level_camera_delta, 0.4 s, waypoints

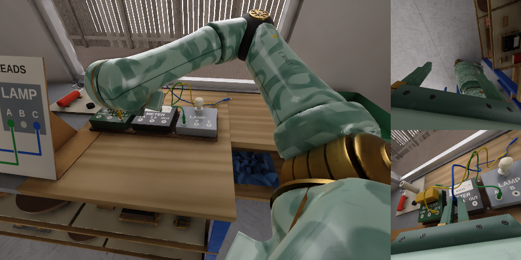R -140 230 397, -9 59 80, 96 26 -8, 9. L -441 181 -130, 5 100 -4, 62 0 79, 110. Base. Head -52 41. Camera 365, 0 65 76, 100 0 0

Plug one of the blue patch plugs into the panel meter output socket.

R514533484512485478491 L500500500 B500500500
